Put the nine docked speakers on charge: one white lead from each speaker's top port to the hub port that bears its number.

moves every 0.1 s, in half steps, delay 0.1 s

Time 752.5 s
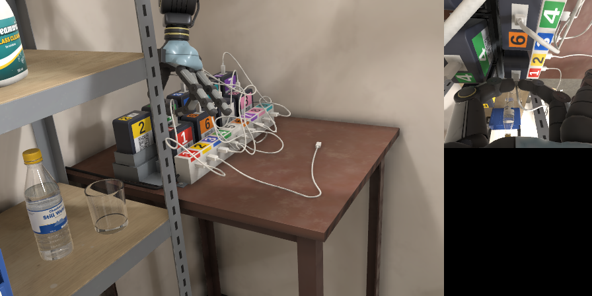C521 R464581522489595472586495449004t500482658i530626656m500510661r470625656e512427480

R500504500
Rt500506497m500489495
Rt500500499m500499500
Rt500499500m500501500
Rt500499500
Rt500498500m500502500
hold
Rt500494500m500506500
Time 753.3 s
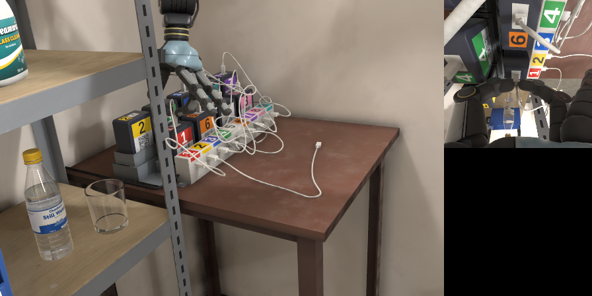C521 R464581522489595472586495449006t500481658i530626656m500511660r470625656e512427480

Rt500493500i500499501m500511500
Rt500495500
Rm500505500r500499501
Rt500498501i500499501
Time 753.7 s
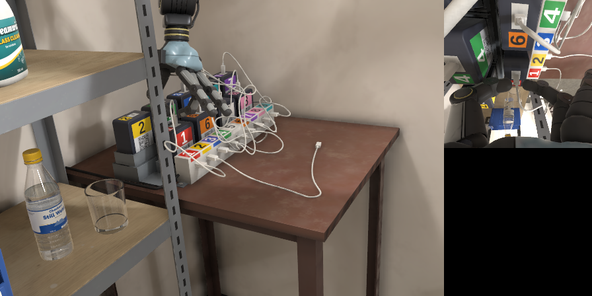C521 R464582522489595472586495449020t500476657i530626656m500520660r470625656e512427480

Rm500499500
R500498500
R500496500
R499488502
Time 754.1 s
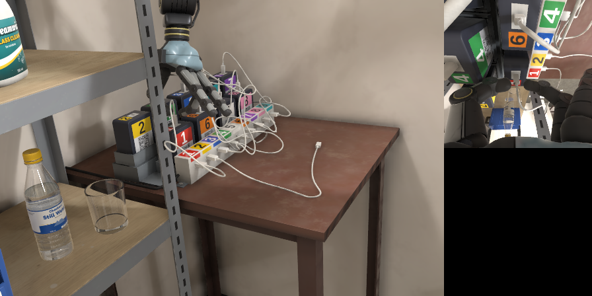C521 R464581522489595472586495449022t500475658i530625657m500520660r470625657e512427480

R503480504
R504466506
R505450507t500501500
R509428509t500503500
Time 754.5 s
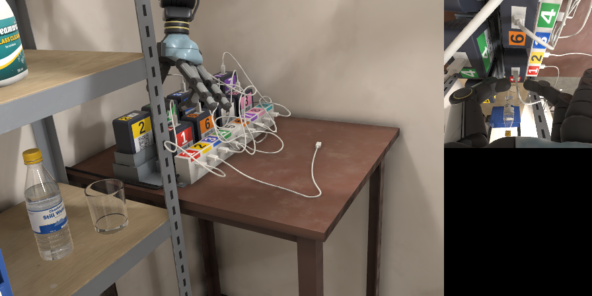C521 R465575523489595472586495449023t500475658i530625657m500520660r470625657e514422479

R519408507
R538404499
R567420486
R592450477
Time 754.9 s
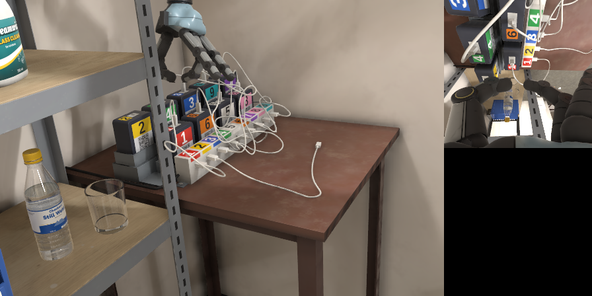C521 R473557523489595472586495449020t500477658i530625657m500520660r470625657e519405476

R607478473
R612500473499498497500
R614512472500494496500
R611518475503490495500
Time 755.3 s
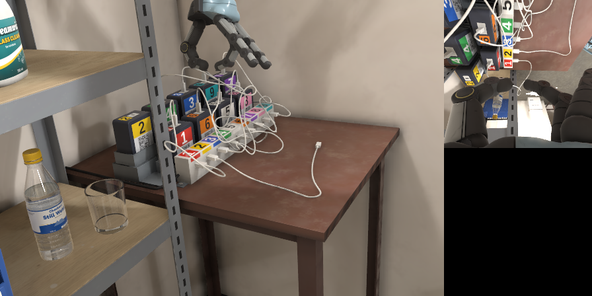C521 R495556517490596473586495450020t500477658i530625657m500520660r470625657e527394477

R610526481507486495500
R605538492513484493500
R600554505516482490500
R594564513521482488500
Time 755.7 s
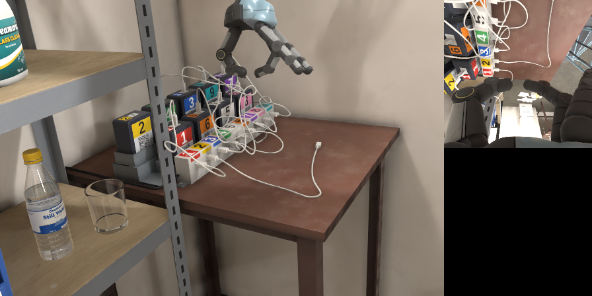C521 R516563516496598479591495459020t500477658i530625657m500520660r470625657e530392480

R588568517528482485500
R581564516532484485500
R574560512535484484500
R569554514538486483500
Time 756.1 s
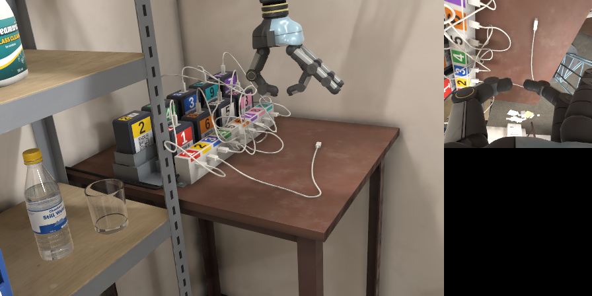C521 R533576519506600499595494469020t500477658i530625657m500520660r470625657e528398483

R563554513538490483500
R554554513538492483500
R548558515538496481500
R540564518536498482500
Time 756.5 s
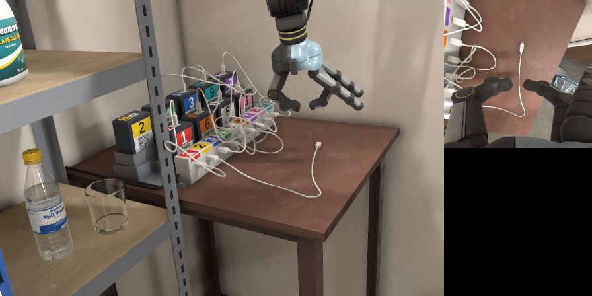C521 R545587523517595524596490473020t500477658i530625657m500520660r470625657e522409484

R534574517529498486500
R526574520521498490500
R516568517
R503548513
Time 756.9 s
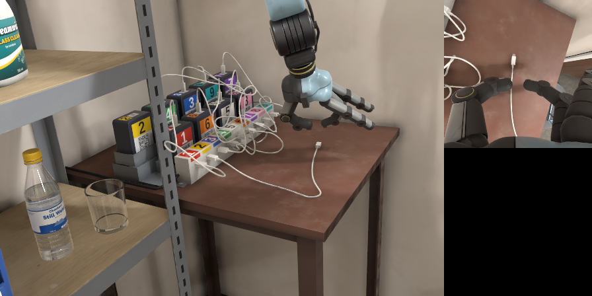C521 R551601527524589538595486472020t500477658i530625657m500520660r470625657e515427484

R500524504
hold
hold
hold
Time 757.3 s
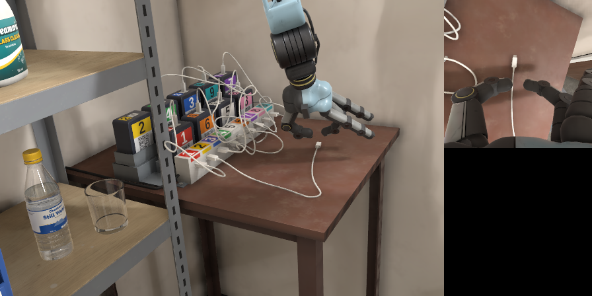C521 R551604528524589538595487472020t500477658i530625657m500520660r470625657e515430485

hold
R501510512500502500500m500499500
R502522523500504500500t500503498i500499501m500494497r500498502
R505534534500506500500t500501500i500499500m500498500r500500499
R505538536500506500500t500502499m500497499r500499500
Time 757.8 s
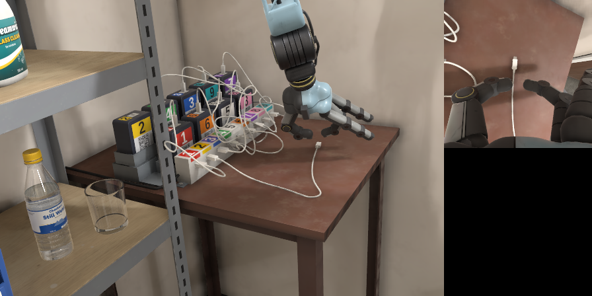C521 R551607531524589538595487470016t500478658i530625657m500518659r470624658e515434487

R505536527t500506497i500497502m500492496r500497503
R502530514t500499500i500503497m500499500r500502499
R502522505t500500501i500505496m500502502
R500516504i500505496m500505503
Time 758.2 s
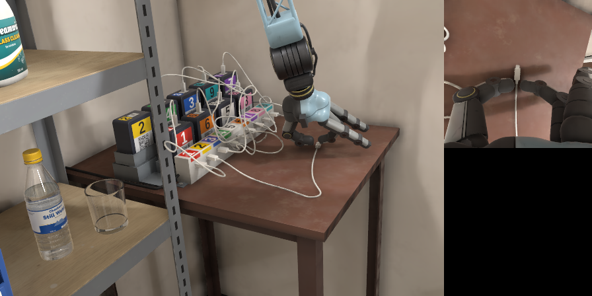C521 R552613535526589537594486468008t500481656i530618663m500513657r470623658e514440488

R499508502i500505496
Ri500504496
hold
Ri500503497
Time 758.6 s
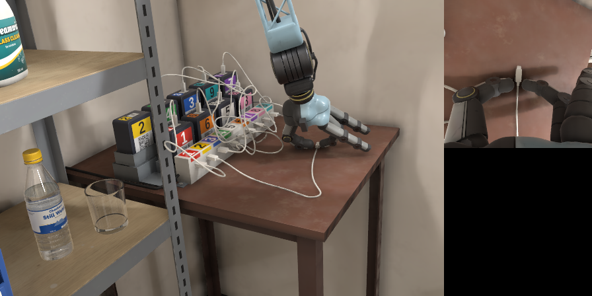C521 R552615536525589538594487468014t500480657i530622659m500518660r470624657e515442489

Rt500499501i500504496
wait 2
Rt500503501i500503497m500496500
Rt500505501m500495500
Rm500495500
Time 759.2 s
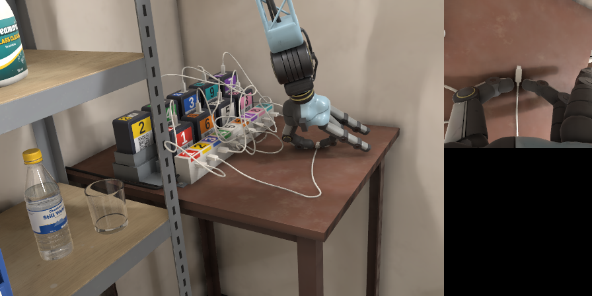C521 R552615536525589538594487468012t500481658i530621660m500516660r470624657e515442490

Rt500504500m500495500
Rt500504500m500495500
Rt500501499m500496498
Rt500506496i500501499m500488492r500497503
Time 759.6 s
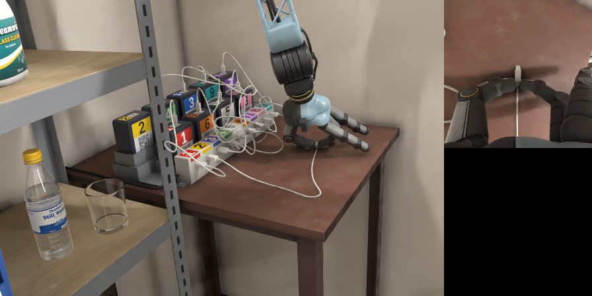C521 R552615536525589537594487468005t500485658i530621661m500513661r470624657e515442489

Rt500510492i500497502m500480486r500493506
Rt500512492i500494505m500478485r500490508
Rt500514492i500493505m500477485r500492507
Ri500495503r500492506
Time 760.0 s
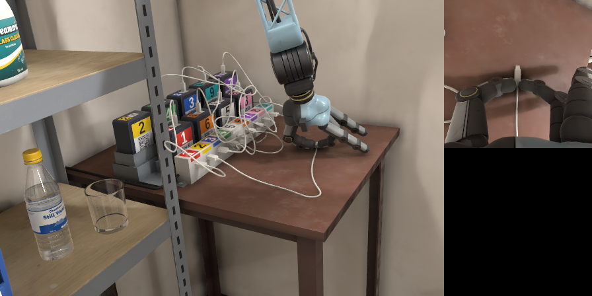C521 R552615536525589537594487468005t500485658i530614666m500512660r470617664e515442489

Ri500496503r500492505
Ri500493504r500492505
Ri500493504r500492505
Ri500496502r500492505
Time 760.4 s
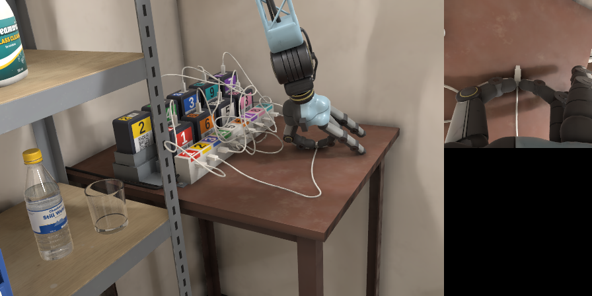C521 R552615536525589537594487468004t500485658i530609669m500512660r470610668e515442489

Rt500514491i500495502r500492505
Ri500495503
Ri500508495r500507495
Ri500513492r500512491
